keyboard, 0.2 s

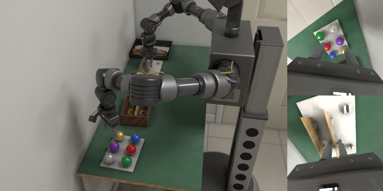R -1 1074 1738, 0 100 0, 98 0 -21, 20. L -180 942 972, 0 100 0, -58 0 81, 63. Base. Camera 1120, -2 61 79, 100 4 0

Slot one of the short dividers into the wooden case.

R> x7
